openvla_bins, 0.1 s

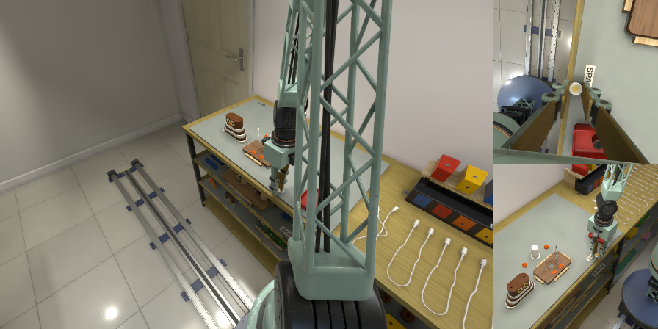R 127 93 892, 0 73 68, 73 -47 50, 25. Camera 727, 0 -73 -68

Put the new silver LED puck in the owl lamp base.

128 127 127 128 128 128 26
